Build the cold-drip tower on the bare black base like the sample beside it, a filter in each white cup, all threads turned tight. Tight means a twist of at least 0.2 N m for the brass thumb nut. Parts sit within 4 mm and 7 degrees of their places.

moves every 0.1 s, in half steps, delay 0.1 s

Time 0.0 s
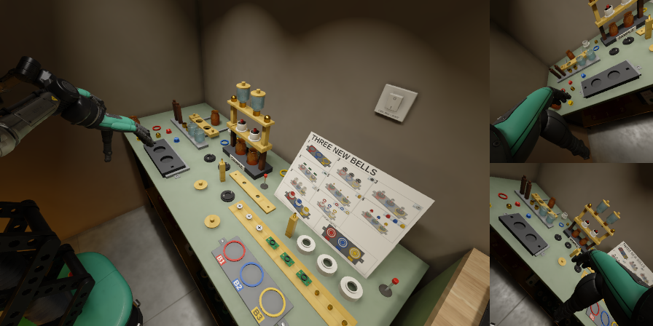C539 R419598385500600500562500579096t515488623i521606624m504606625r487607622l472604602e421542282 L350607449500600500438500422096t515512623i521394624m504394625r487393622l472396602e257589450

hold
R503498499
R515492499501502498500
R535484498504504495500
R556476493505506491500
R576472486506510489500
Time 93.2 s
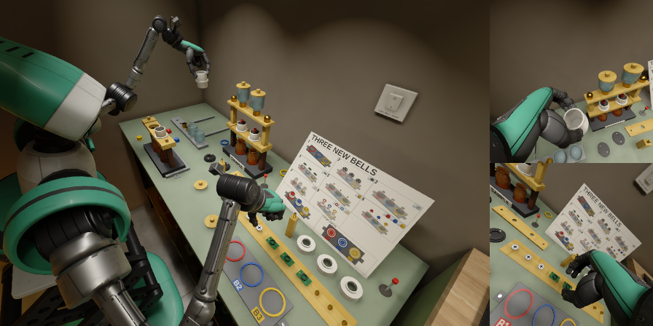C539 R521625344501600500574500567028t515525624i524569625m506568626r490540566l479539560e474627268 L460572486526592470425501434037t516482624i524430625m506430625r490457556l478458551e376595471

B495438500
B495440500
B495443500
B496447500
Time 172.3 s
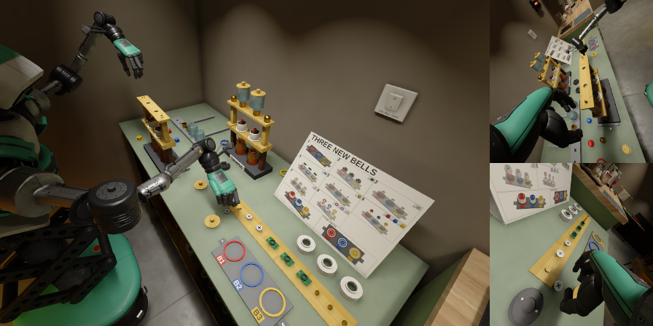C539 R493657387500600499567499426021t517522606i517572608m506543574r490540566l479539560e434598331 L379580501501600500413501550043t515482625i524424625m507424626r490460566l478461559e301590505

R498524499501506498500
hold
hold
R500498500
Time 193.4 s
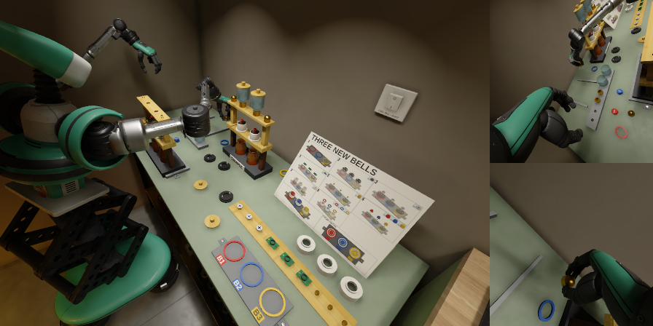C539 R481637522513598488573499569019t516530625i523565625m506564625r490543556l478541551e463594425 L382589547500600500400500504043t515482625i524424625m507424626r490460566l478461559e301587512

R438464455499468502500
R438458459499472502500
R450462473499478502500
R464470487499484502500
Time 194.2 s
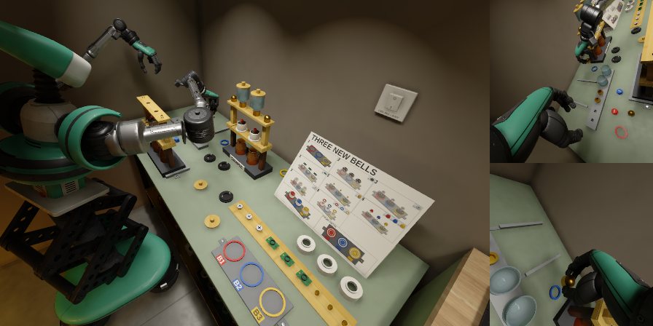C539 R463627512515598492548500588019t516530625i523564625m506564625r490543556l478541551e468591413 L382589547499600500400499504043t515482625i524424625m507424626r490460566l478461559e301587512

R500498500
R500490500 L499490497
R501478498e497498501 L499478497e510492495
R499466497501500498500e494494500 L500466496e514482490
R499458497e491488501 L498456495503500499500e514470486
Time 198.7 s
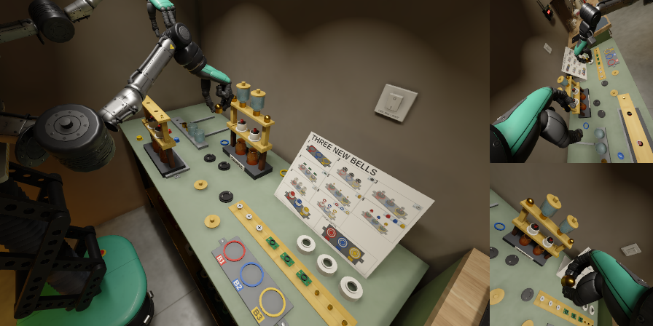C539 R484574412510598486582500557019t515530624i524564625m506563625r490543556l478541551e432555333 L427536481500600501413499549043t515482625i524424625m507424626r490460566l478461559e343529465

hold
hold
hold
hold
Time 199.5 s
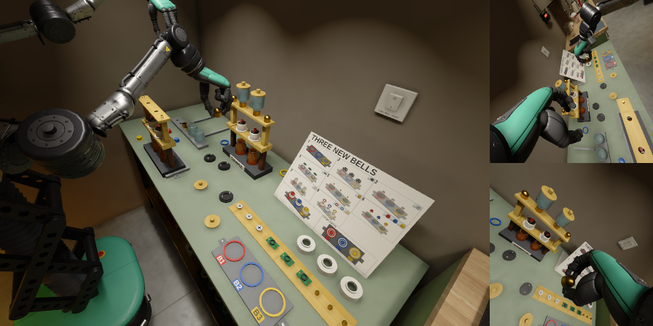C539 R484574408510598485583500555019t515530624i524564625m506563625r490543556l478541551e429555327 L429536478500600501414499551043t515482625i524424625m507424626r490460566l478461559e345529462

Ri498493498
hold
R497498501 L498500499
R482500508500496500500 L492518503500498500500
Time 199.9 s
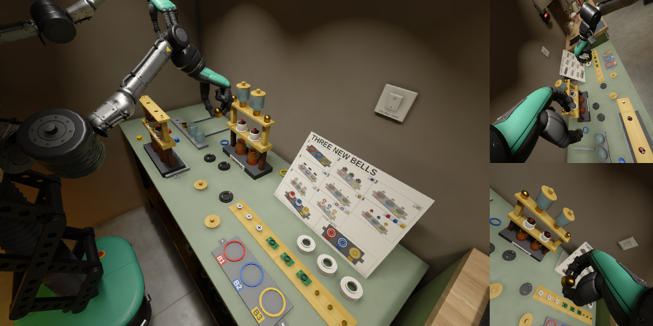C539 R485575408510598485583500555019t515530624i523564625m506563625r490543556l478541551e429555327 L429537478500600501414499551043t515482625i524424625m507424626r490460566l478461559e345529462

R465502519500494500500 L487540512500494500500
R444506530500488500500 L477568521500490500500e460574543
R427508539500484500500 L470586529500486500500
R416512545498480499500 L461594536498484499500
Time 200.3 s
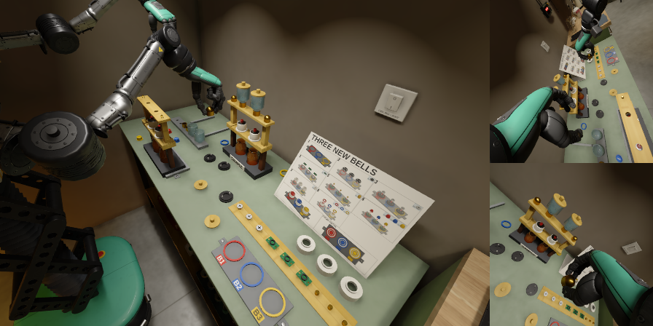C539 R476576413511598486580500561019t515530624i523564625m506563625r490543556l478541551e429556328 L426547481500600501411499546043t515482625i524424625m507424626r490460566l478461559e341538468

R413516548498476499500 L455590541498482499500
R411520548500472500500 L449586545500482500500
R414520546500470500500 L446582546500480500500
R415522549500468500500e495512519 L448584542500478500500
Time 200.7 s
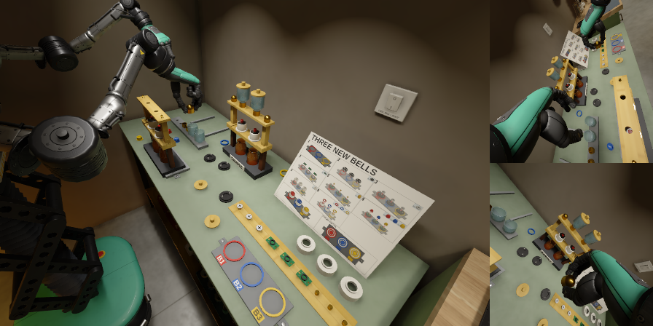C539 R458580423514598487567500574019t515530624i523564625m506563625r490543556l478541551e427560331 L416566490500600501406500534043t515482625i524424625m507424626r490460566l478461559e328556475

R414522551500468500500 L449588538499476502500
R414522553500472500500 L449588538499474502500
R416524552500474500500 L448586542500474500500
R423526550500478500500 L444582547500474500500
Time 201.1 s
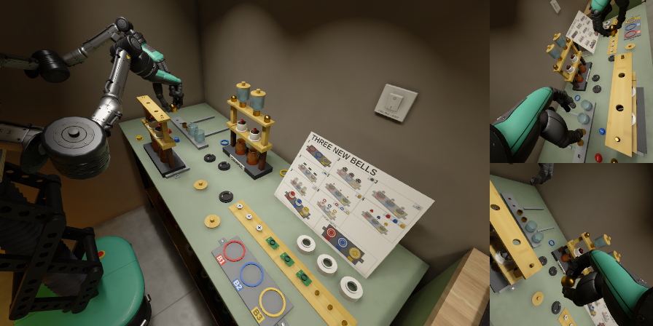C539 R439585435517598490549500587019t515530624i523564625m506563625r490543556l478541551e426563336 L406585499500600500401499517043t515482625i524424625m507424626r490460566l478461559e313569477

R433526547500482500500 L443578549500474500500
R452526535500488500500 L446580546500474500500e440536488
R473526520502492501500 L452588542500474500500
R489516507502496501500 L462596533500474500500
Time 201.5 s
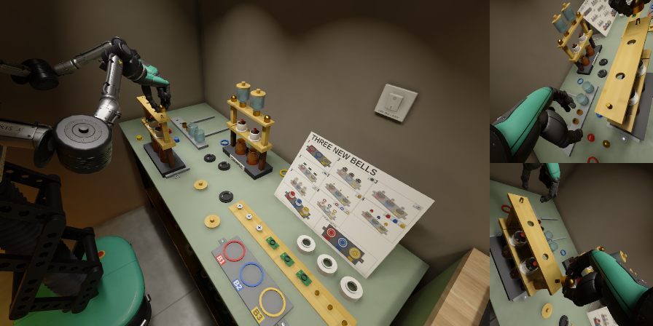C539 R427591444519598492538501592019t516530624i523564625m506563625r490543556l478541551e423566344 L394603509500600500400500497043t515482625i524424625m507424626r490460566l478461559e299577476

R497506501 L471600525500476500500
L478604517500478500500
L484606515502478501500
L488608510502480501500
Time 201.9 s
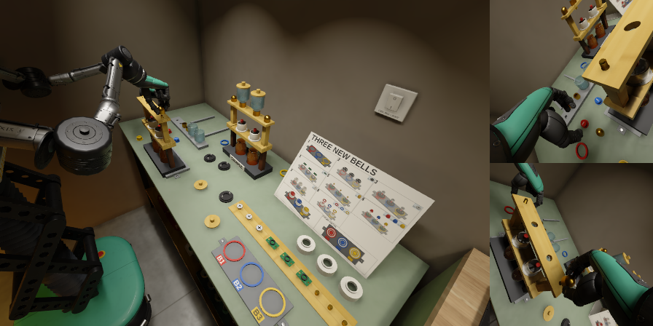C539 R426593444519598493537500593019t516530624i523564625m506563625r490543556l478541551e422567344 L388625514500600499402500479043t515482625i524424625m507424626r490460566l478461559e292584472

L491608507501482498500
L494604504501486498500
Rt500512497 L497598503502488501500
L500576500502490501500
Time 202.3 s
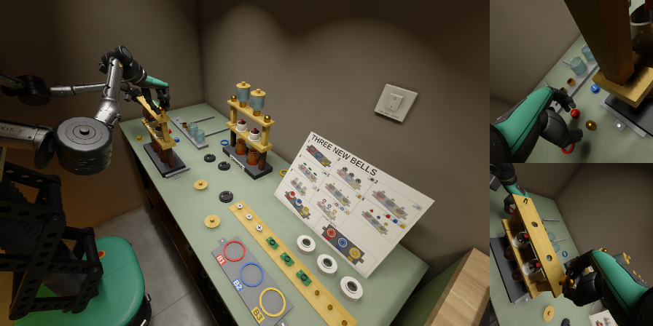C539 R426593444519598493537500593019t515530624i523564625m506563625r490543556l478541551e422567344 L387647516501600499405500468043t515482625i524424625m507424626r490460566l478461559e292590467

L500552500500492500500
L500526500
hold
hold
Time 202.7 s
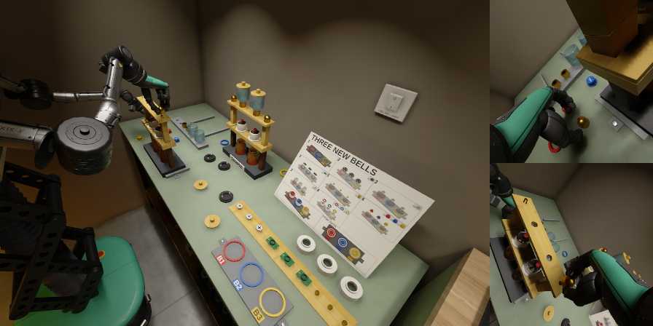C539 R426593444518598492537500593019t515530624i523564625m506563625r490543556l478541551e422567344 L387657516500600499407500463043t515482625i524424625m507424626r490460566l478461559e295593464

L498498499
hold
R496500499496500494500
R494500500494500487500
R493498502493498485500
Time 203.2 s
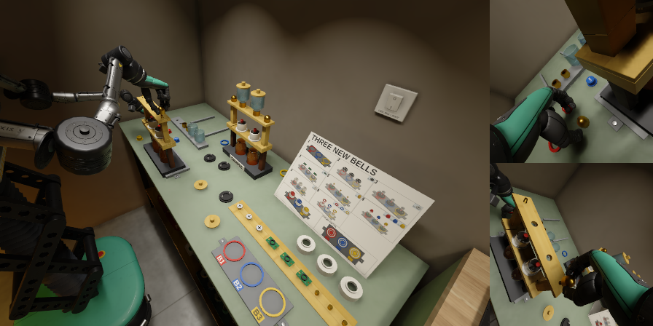C539 R426593444520598491537501593019t515530624i523564625m506563625r490543556l478541551e422567344 L387657516500600499407500463043t515482625i524424625m507424626r490460566l478461559e295593464

R494498500494498487500
R496498500497500492500
L500500500
hold
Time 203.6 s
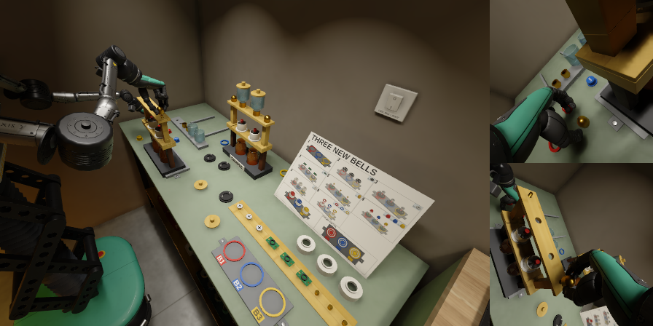C539 R425593444529595488537501593019t515530624i523564625m506563625r490543556l478541551e422566346 L387657516500600499407500463043t515482625i524424625m507424626r490460566l478461559e295593464

hold
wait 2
R501500498
R501504498501500503500
R501508498
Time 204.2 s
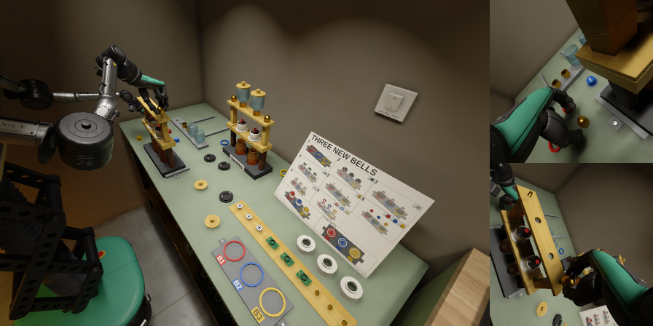C539 R426593444529595488537501593019t515530624i523564625m506563625r490543556l478541551e422566347 L387657516500600499407500463043t515482625i524424625m507424626r490460566l478461559e295593464

R501510498
R500508500
R500508500
R500508500
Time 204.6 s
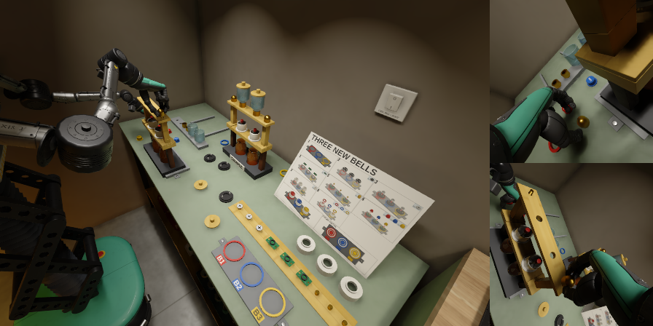C539 R426595444528595488537501593019t515530624i523564625m506563625r490543556l478541551e422567346 L387657516500600499407500463043t515482625i524424625m507424626r490460566l478461559e295593464

hold
hold
hold
R498500499t500507498i500496499m500497499 L500506496
Rt500501500i500499500m500499500 L501514492
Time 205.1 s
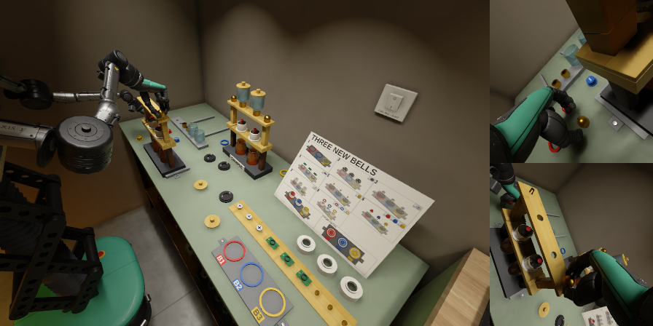C539 R426596444528595488537501593019t515530624i523564625m506563625r490543556l478541551e422567345 L387657516501600499407500463043t515482625i524424625m507424626r490460566l478461559e295593464

Rt500499500i500501500m500501500 L500522494502498501500
Rt500499500i500502500m500502500 L501528496t500496500i500503500m500503500
Rt500498500i500503500m500502500 L501530498t500494500i500505500m500506500
Rt500498500i500503500m500503500 L498526499t500494500
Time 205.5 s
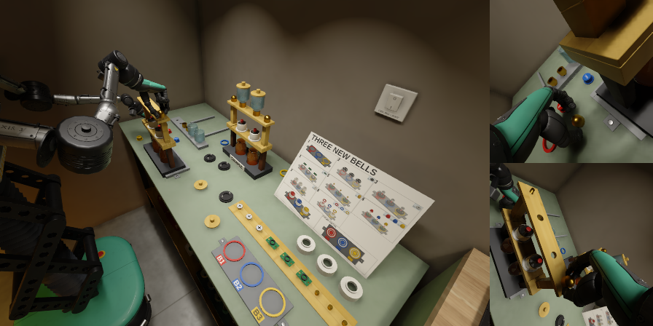C539 R426596444528595488537501593023t515527625i524566625m506565626r490543556l478541551e422568345 L387663515500600500407500462040t515480625i524426625m507425626r490460566l478461559e296594462

Rt500492500i500508500m500508500r500499502l500499502 L500514500t500495500i500505500m500506500
Rt500493500i500506500r500498506l501498505 L501506498t500495500i500505500m500506500
Rr500499504l500499504 L500500500t500495500i500505500m500506500
Rr500497504 Lt500498500i500505500m500506500
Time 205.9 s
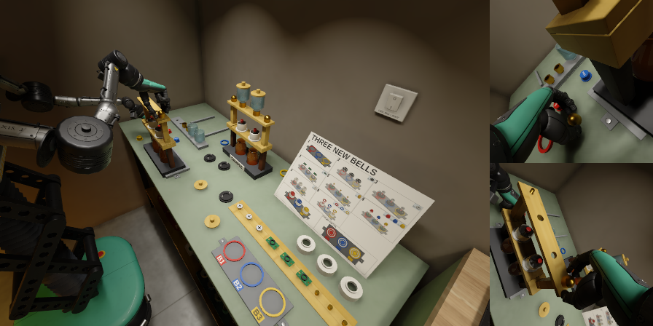C539 R426596444528595488537501593037t515521625i524573625m506573626r490541559l478540554e422567345 L387665515500600500407500462026t515474625i524432625m507433626r490460566l478461559e297594462

Rr500498504l500500502 Lt500501500i500505500m500506500
Li500505500m500501500
Rm501500500 Li500505500m500500499
Rr500500502l501500502 Li500505500
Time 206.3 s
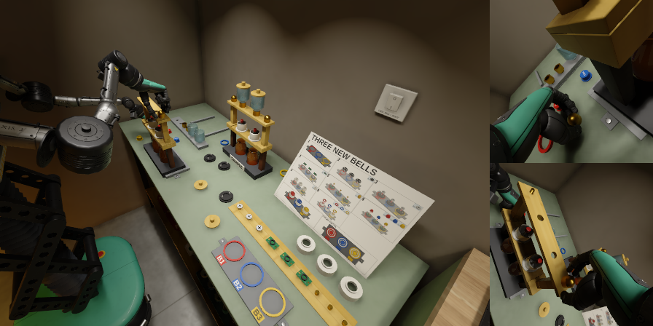C539 R426596444528595488537501593038t515520625i524573625m506573626r490539564l478540557e422567345 L387665515500600500407500462023t515475625i524438626m507437626r490460566l478461559e297594462

Lt500495499i499501499m500504499
Rr500501502 Lt500490498i499502499m500506499r500500498l501500499
Rl500500501 Lt501491498i499501499m500504499r500500497l501500497
hold
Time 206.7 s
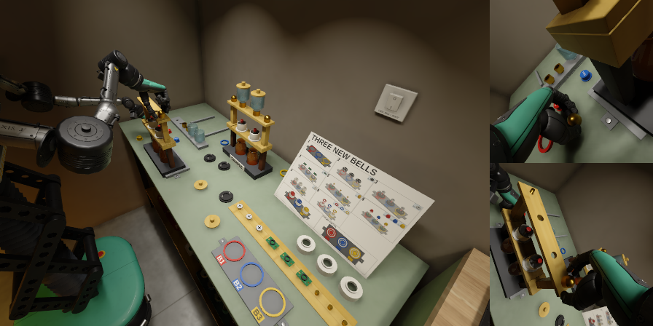C539 R426596444528595488537501593038t515520625i524573625m507573626r490540566l479540558e422568345 L387665515500600500407500462020t515474625i524439625m507438625r490460565l479461559e297594462

R500496500 L500496500t501491498i499503499m499504498r500500497
R500484500l501499501 L500480500i499504499m499505498r500500497l500500498
R500468500501498503500 L500460500l501499498
R501458498503492508500 L500432500500504500500r500500497l501499498
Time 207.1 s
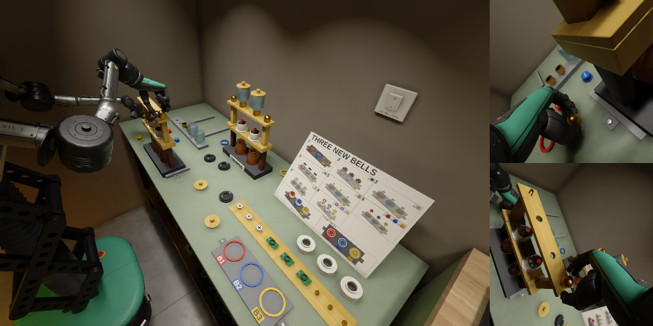C539 R426594444527595488537501593038t515520625i524573625m507573626r490540566l479539559e422567346 L387663515500600500407500462020t515473624i523438625m506438625r490460561l479461556e296594462

R503458497506488513500e512484485 L500410500500506500500t500491498l500499498
R503466497507482520500 L500396500500506500500t500490497i500505498m500505498r500499497l500500498
R505472498508478524500t500504500i500498500m500497500 L498394499500506500500t500488497m500506498l500500498
R504476500508480524500t500504499i500499500m500498499r500500499 L498394499498508499500i499505498r500499498l500499498
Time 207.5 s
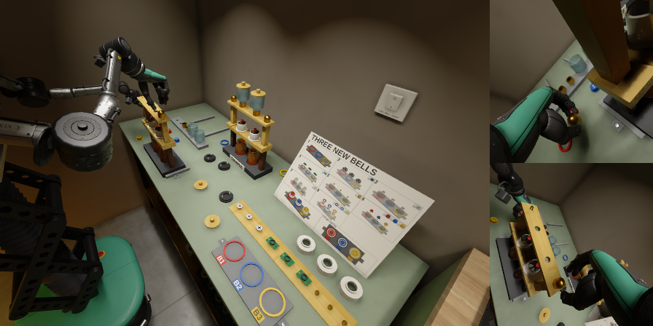C539 R426586444517598495527501596038t515520625i524573625m507573626r490540566l479539560e424564343 L387644515500600501406501466020t515473624i524439625m506438625r490459558l479460553e291592466

R502484501506484519500t501509499i500496500m499496499r500500497l500500498 L498394499498510499500
R502494501504488517500t500501500i501500500m500499500r500500499l500501500 L496394500500512500500i499505499r500499499
R503498497504490512500t500504500i500498500m500498500l500500499 L494398500499512502500
Rt500497500i500499500m500501500r500500502l500500501 L493410497499510502500
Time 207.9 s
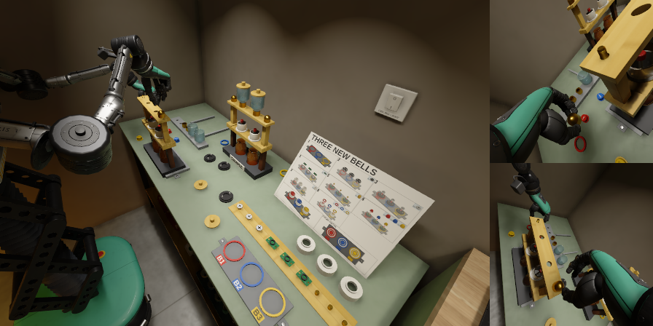C539 R426584444503600500516500599030t515526624i524571625m506570625r490540565l479539559e424565341 L386622515500600501404501473019t515473624i524439625m506438625r490459557l478459551e288586471

Rt500498500i500499500r500500501 L492424493498508499500m500507497r499499499
Rm500501500 L493432485498508499500
L496432477500508500500
L509424465500508500500
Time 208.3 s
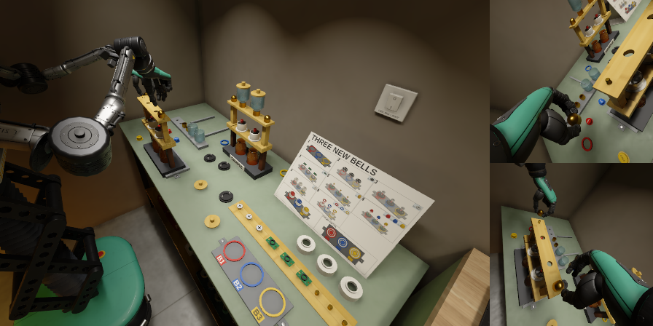C539 R426584444502600500514499599031t515524624i524570625m506571625r490540566l479539560e424565340 L384606512500600500402500479019t515473624i524439625m507438625r490458556l478459551e287581474

L521420455500508500500
L528430444500508500500
L526450437499508502500
L520474431
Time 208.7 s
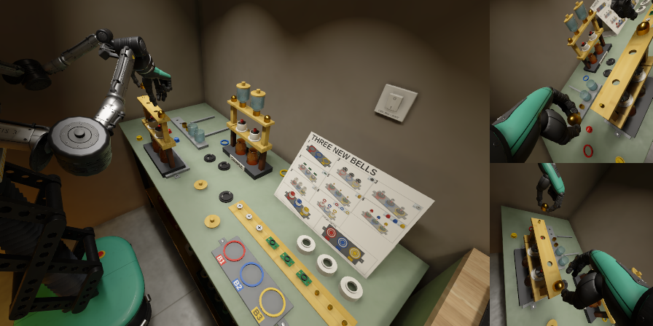C539 R426584444502600500514499599031t515524624i524570625m506571625r490540566l479539560e424565340 L388591502500600501401501485019t515473624i524439625m507438625r490458556l478459551e291578477

L515494433498504499500
L509512448
L506520468500502500500
L503514486
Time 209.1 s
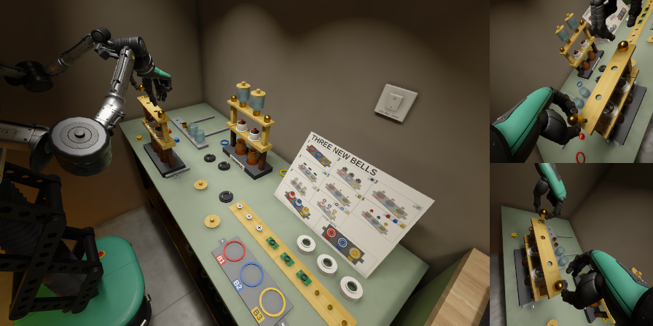C539 R426584444502600500514499599031t515524624i524570625m506571625r490540566l479539560e424565340 L391591490500600501401500488019t515473624i524439625m507438625r490458556l478459551e293579475

R500500500 L501504496
hold
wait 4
R498502499
hold
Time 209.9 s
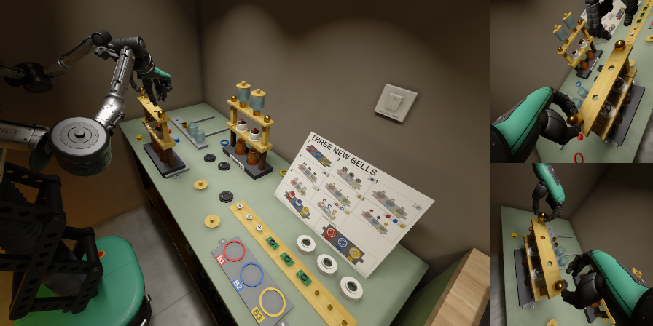C539 R426584444502600500514499599031t515524624i524570625m506571625r490540566l479539560e424565340 L391592489500600501401500488019t515473624i524439625m507438625r490458556l478459551e292580475

hold
hold
L499500497
L498504495t502488497r500499500
L498504495
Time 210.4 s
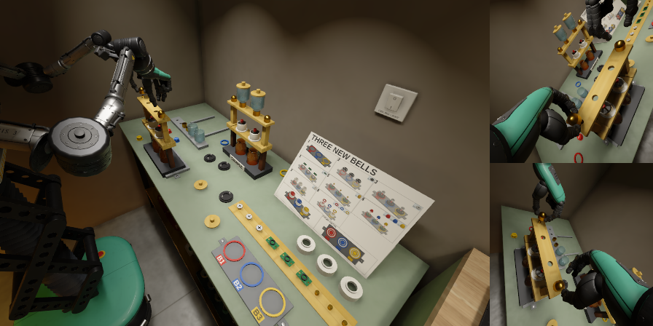C539 R426584444502600500514499599031t515524624i524570625m506571625r490540566l479539560e424565340 L391592489500600501401500488019t515473624i524439625m507438625r490458556l478459551e292580475

hold
L499502497
L498506499
L500508500
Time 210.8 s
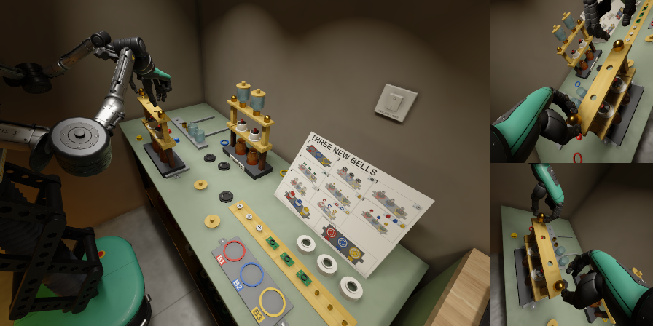C539 R426584444502600500514499599031t515524624i524570625m506571625r490540566l479539560e424565340 L391593488500600501401500488019t516473624i524439625m507438625r490457556l478459551e292581475

L500508500
L500508500
L500508500
L500506500
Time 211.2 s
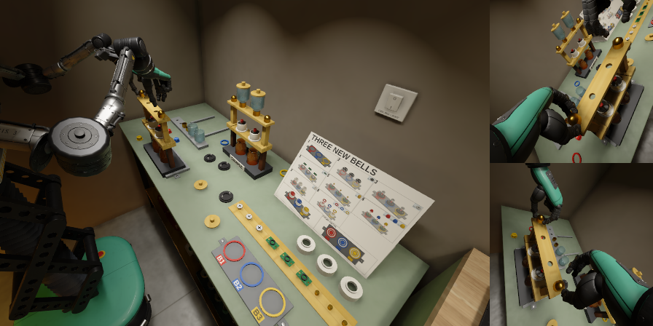C539 R426584444502600500514499599031t515524624i524570625m506571625r490540566l479539560e424565340 L391595488500600501401500488019t516473624i524439625m507438625r490457556l478459551e291581474

hold
hold
L498500499
hold
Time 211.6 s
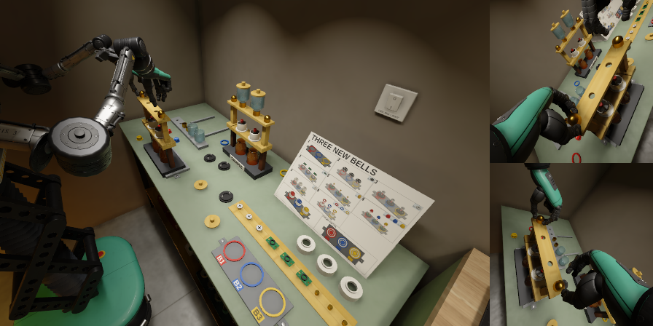C539 R426584444502600500514499599031t515524624i524570625m506571625r490540566l479539560e424565340 L391596488500600501401500488019t516473624i524439625m507438625r490457556l478459551e291581474

R501504498t500496500i500505500m500504500
R503514499500502500500
R503524499500504500500t500496500 Lt500489497
R503530499500506500500
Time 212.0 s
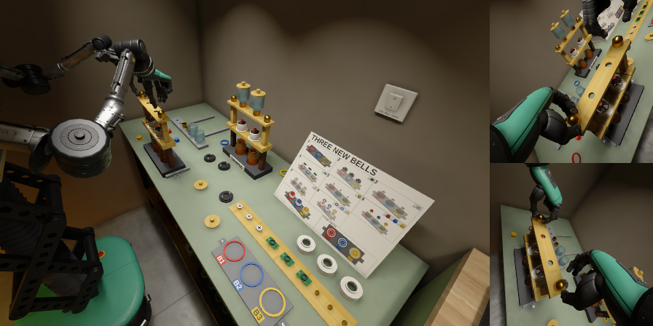C539 R426586444502600500515499599038t515521624i524574625m506574625r490540566l479539560e424566340 L391596488500600501401500488019t516473624i524439625m507438625r490457556l478459551e291582474

R500524500500506500500
hold
R498502499
hold
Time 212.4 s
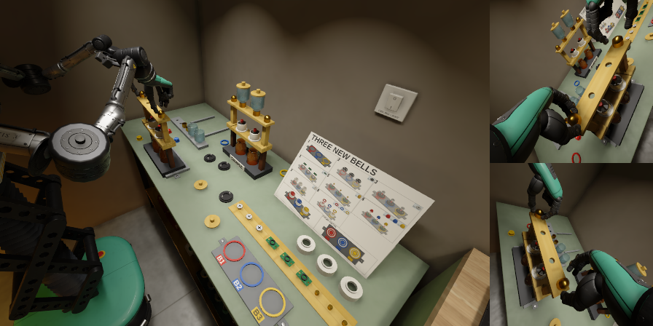C539 R426590444502600500518499598040t515519624i524575625m506575625r490540566l479539560e423568339 L391596488500600501401500488019t515473624i524439625m507438625r490457556l478459551e291582474

hold
R501516498t500502500i500499500 Lt500494499i500502499m500504498
R501530498t500506500i499497500m500498500r500500499l500500499 Lt500499500i500501500m500501500
R500536500t500501500i500499500m500499500r500501500l501500500 L498504499t500501500i500499500m500499500
R500532500t500505500i500498500m500497500r500500499l500500499 L496506499t500501500i500498500m500498500
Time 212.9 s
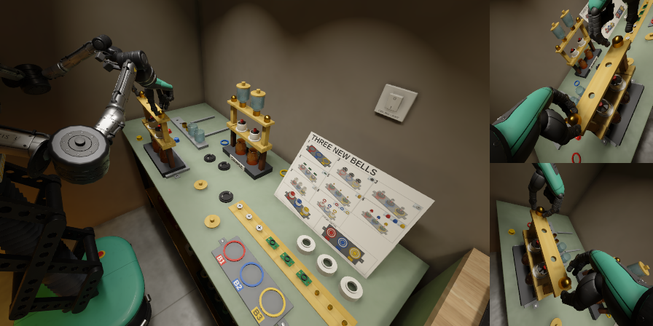C539 R426593443502600500518500598038t515521624i524574625m506574625r490540566l478539559e423569338 L391596488500600501401500488020t515474624i524439625m507438625r490457556l478459551e291582474

R500520500t500498500m500499500r500500501l500500501 L496506499t500502500i500497500m500497500
Ri500499500 Lt500503500i500497500m500497500
L500500500t500506500i500491500m500491500r500502503l500501501
Lt500503500r500503504l501502505
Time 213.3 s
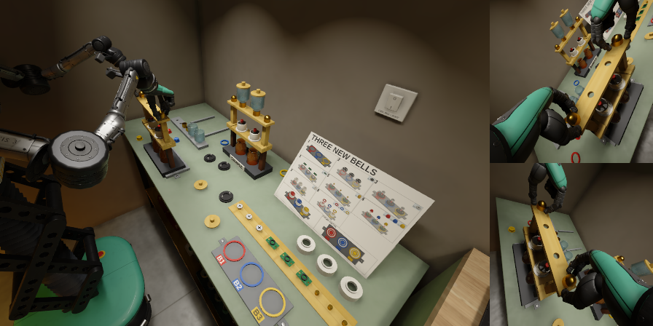C539 R427598444502600500518499598035t515522624i524572625m506572625r490540566l478539560e422571338 L390597488500600501401500488026t515476624i524436625m507435625r490457556l478459551e290582474

Lr500502507l500501504
Ll500501503
R498500499500474500500 L500500500500478500500r500500504l500500502
R498500499497430501500 L500500500500440500500
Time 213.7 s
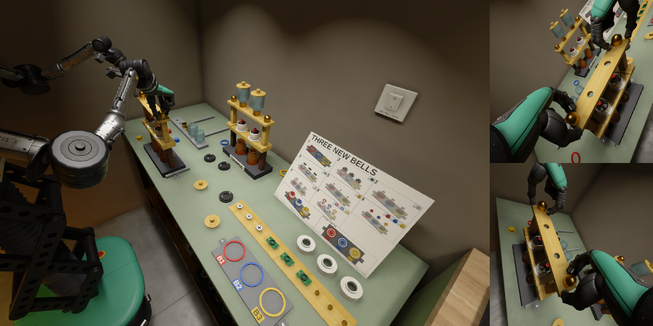C539 R426598444502600500518499598036t515521624i524572625m506572625r490540566l478539560e422571338 L390597488500600501401500488036t515479624i524428625m507427625r490460563l478460555e290582474

R501500498497398501500 L501500498500412500500r500500502l501500502
R500500500499386502500 L501500498500402500500r500500502
R499500502502410501500 L501498498501422498500l500500502
R499498502502454501500 L500498500503460499500l500500502
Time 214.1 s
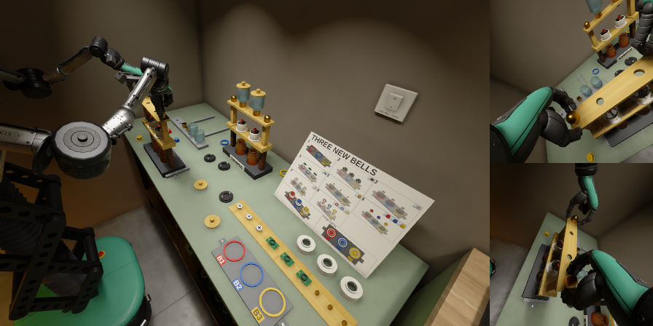C539 R426598443502600499456502590036t515521624i524572625m506572625r490540566l478539560e422568344 L390597488500600500422500437037t515479624i524428625m507427625r490460565l479461558e294585471

R498498499 L500498500
hold
hold
hold
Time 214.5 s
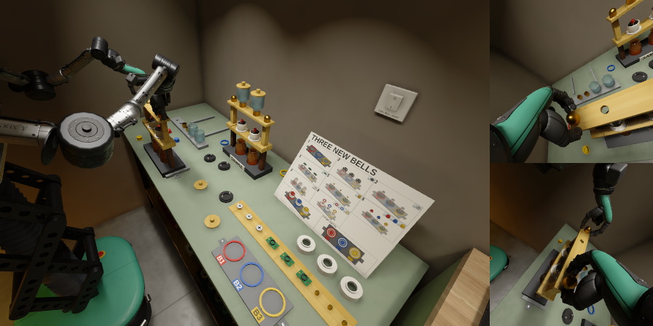C539 R426598444502600500439501579036t515521624i524572625m506572625r490540566l478539560e421567348 L390597488500600501434501424037t515479624i524428625m507427625r490460566l478461559e297586470

hold
R502502501
hold
L498500499
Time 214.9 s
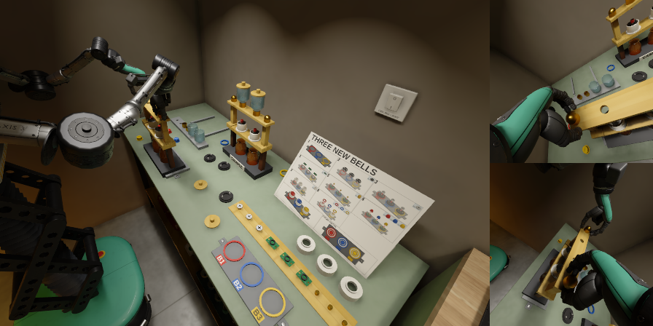C539 R427598444502600500439501579036t515521624i524572625m506572625r490540566l478539560e421567348 L391597488500600501434501425037t515479624i524428625m507427625r490460566l478461560e297586470

hold
Ri500501500
Rt500502500i500498500m500498500 Lt500497500i500503500m500503500
Rt500504500i500495500m500496500 Lt500495500i500505500m500505500
Rt500504500m500496500 Lt500495500
